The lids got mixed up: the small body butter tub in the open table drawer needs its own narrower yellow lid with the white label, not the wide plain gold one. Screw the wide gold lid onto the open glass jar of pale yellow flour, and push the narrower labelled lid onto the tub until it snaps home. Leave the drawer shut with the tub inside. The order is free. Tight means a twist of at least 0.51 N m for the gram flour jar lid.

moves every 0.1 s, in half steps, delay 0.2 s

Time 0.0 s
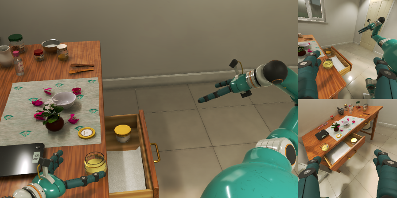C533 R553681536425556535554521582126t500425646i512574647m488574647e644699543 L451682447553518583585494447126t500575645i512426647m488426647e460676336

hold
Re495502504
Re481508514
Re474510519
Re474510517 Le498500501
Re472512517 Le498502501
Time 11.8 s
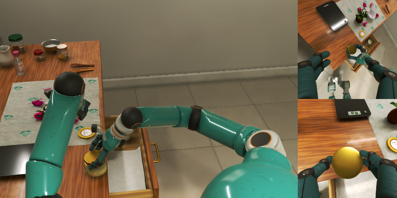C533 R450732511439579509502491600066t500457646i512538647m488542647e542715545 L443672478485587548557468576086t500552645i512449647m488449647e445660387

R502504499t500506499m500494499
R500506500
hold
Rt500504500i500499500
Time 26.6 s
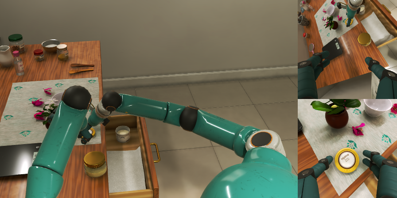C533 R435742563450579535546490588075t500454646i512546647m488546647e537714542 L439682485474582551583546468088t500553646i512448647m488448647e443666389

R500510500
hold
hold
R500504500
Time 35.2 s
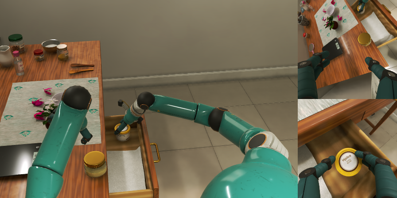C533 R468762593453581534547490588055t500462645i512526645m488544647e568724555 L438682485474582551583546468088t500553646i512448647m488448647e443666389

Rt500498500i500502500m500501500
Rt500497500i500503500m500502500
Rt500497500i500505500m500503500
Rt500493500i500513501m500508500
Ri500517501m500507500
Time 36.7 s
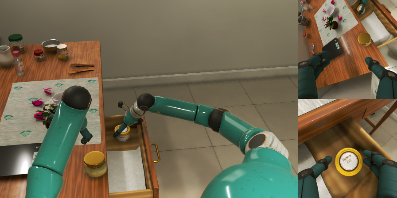C533 R468762593453581534547490588077t500453646i512546647m488547647e568724555 L438682485474582551583546468088t500553646i512448647m488448647e443666389

R538440500501494508500t500511500i500488500m500489500
R571466500501490516500t500511500i500488500m500488500e600504518
R597486501501486523500t500512500i500488500m500488500
R604498498502484525500t500512500i500488500m500487500
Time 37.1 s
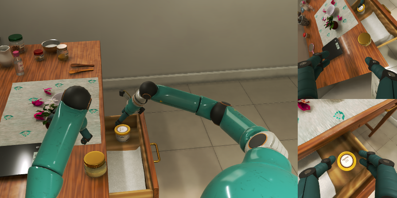C533 R471748593450580534545491589055t500463646i512534647m488537647e572719558 L438682485474582551583546468088t500553646i512448647m488448647e443666389

R604504498503484524500t500503499i500498499m500497499
R601508499503484524500t500502500i500498500m500497500e646444485
R585528498503484524500t500504499i500497499m500496499e621444478
R562554497503484524500t500514496i500489497m500489497e584478475
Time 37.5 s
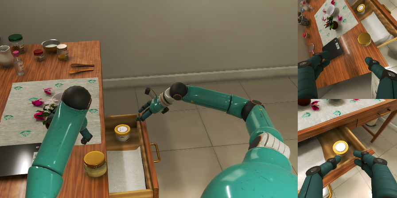C533 R493746593433569529537496593029t500476646i512522647m488524647e604718559 L438682485474582551583546468088t500553646i512448647m488448647e443666389

R533582498502486520500t500504500i500496500m500495500e544528480
R507596502501490516500t500506499i500495499m500495499e508562487
R485584500500494513500t500496502i500502501m500501501e487570492
R474558498501496508500i500502501e477558495
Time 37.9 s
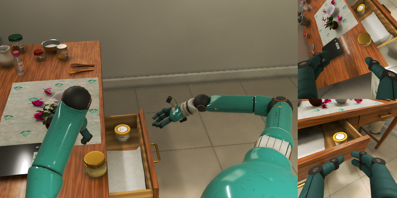C533 R507759592419554522525499597016t500484644i512516645m488517646e623717553 L438681485474582551583546468088t500553646i512448647m488448647e443666389

R461528496e468546498
R449510493
R434500492
R419500490
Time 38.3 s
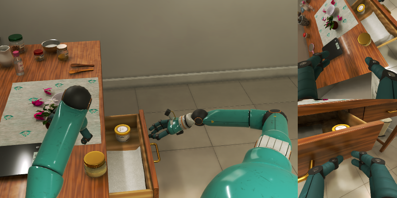C533 R501770591416550520523500597019t500482645i512517646m488517646e619726553 L439681485474582551583546468088t500553646i512448647m488448647e443666389

R413500490
R413500492t500496502
R413498492
R413498490t500496502
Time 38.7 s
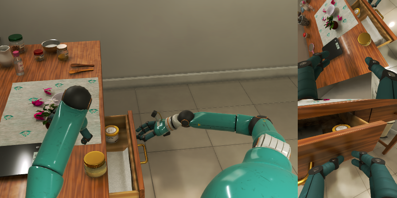C533 R486770589416550519522500597017t500483644i512518646m488517646e605734554 L439682485474582551583546468088t500553646i512448647m488448647e443666389

R411498491t500496502
R411498491
R417500491t500496502
R424500491
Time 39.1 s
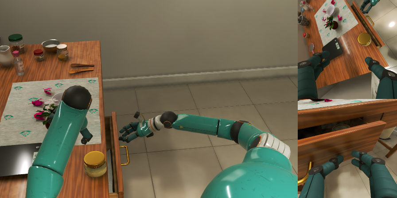C533 R465770587416550519522500597019t500481645i512518646m488517646e583739552 L439681485474582551583546468088t500553646i512448647m488448647e443666389

R441500494
R459500496
R470500497
R472500496
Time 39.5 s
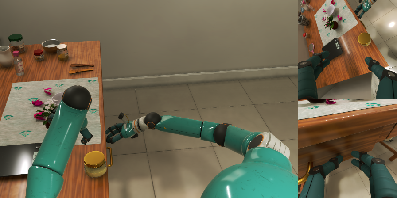C533 R452770585416550519522500597019t500481646i512518646m488517646e572739550 L438682485474582551583546468088t500553646i512448647m488448647e443666389

R474500498
R477500499
R485500499t500497500
hold
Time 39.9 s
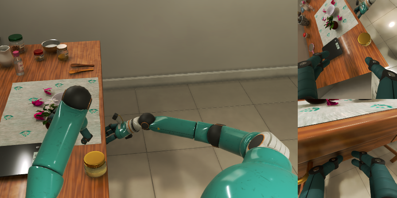C533 R447770585416550519522500597019t500481646i512518646m488517646e566739548 L439681485474582551583546468088t500553646i512448647m488448647e443666389

R488498502
R488498502501502502500t500494502
hold
Rt500494503
R484496501
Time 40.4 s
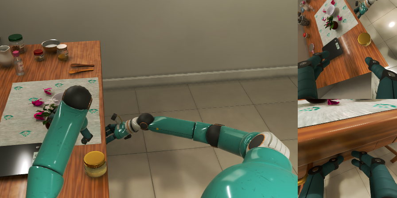C533 R446770584416550519522500598018t500482644i512518646m488517646e566739548 L439681485474582551583546468088t500553646i512448647m488448647e443666389

R477496501t500493503
R475496500
Rt500492504
R477496501t500490505
R478496503
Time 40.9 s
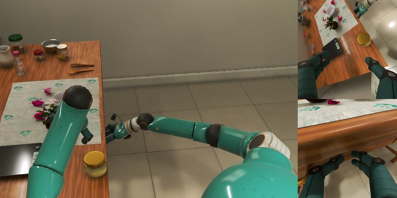C533 R446770584416551519522500598017t500484643i512518646m488517646e565738548 L439681485474582551583547468088t500553646i512448647m488448647e443666389

R480496504t500484505i500504500m500505500
R497494505t500473504i500513500m500513500
R521490506t500462502i500520500m500520500
R554484504t500457498i500521500m500521500
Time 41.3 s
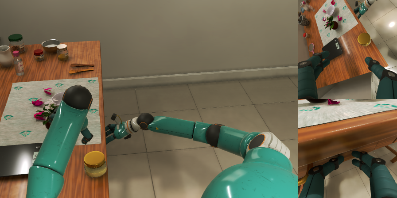C533 R446770585416551519522500598021t500482645i512520646m488520646e565738548 L439681485474582551583546468088t500553646i512448647m488448647e443666389

R583480509499502498500t500466495
R590464513498502492500t500498499
R581444510496500489500t500514501
R563432507498500486500t500517502
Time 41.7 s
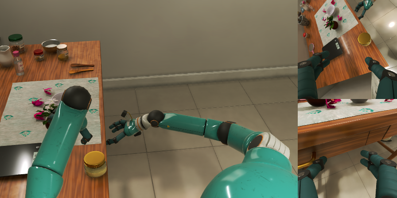C533 R459766586416551520523500597086t500438644i512541647m488541646e577738552 L438681485474582551583546468088t500553646i512448647m488448647e443666389

R544432505495500485500
R527444504496500487500
R515466501
R509486501499500496500
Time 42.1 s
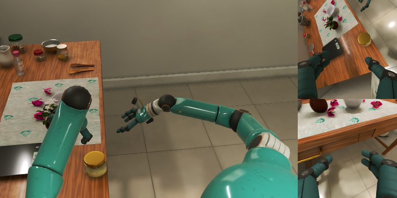C533 R471752588422559519523500597071t500455646i512543646m488543646e589728557 L438682485474582551583546468088t500553646i512448647m488448647e443666389

R503494501
hold
hold
hold
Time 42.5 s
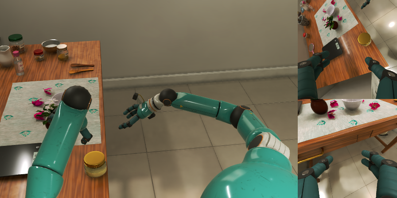C533 R473749588423561518523500597070t500455646i512543646m488543646e589724558 L438682485474582551583546468088t500553646i512448647m488448647e443666389

hold
hold
hold
hold
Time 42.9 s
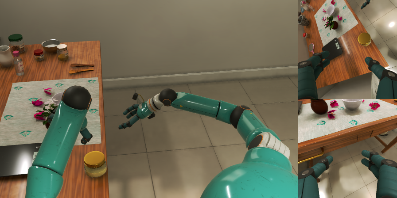C533 R473749588423561518523500597070t500455646i512543646m488543646e589724558 L438682485474582551583546468088t500553646i512448647m488448647e443666389

hold
hold
hold
hold
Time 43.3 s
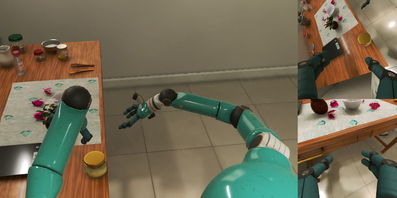C533 R473749588423561518523500597070t500455646i512543646m488543646e589724558 L438682485474582551583546468088t500553646i512448647m488448647e443666389

done
